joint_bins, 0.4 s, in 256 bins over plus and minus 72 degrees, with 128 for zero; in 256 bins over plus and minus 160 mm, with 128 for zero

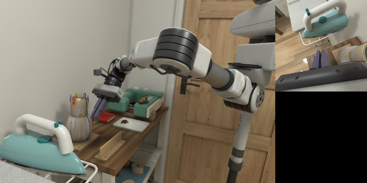R joints -37 112 97 111 103 101 -129, 755 -25 162, 34 54 -77, 84 -54 0, 4. Torso joints 620. Camera 617 629 401, -2 -98 -21, -100 0 7

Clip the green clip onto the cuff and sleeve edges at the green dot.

134 135 118 114 127 122 159 9 128
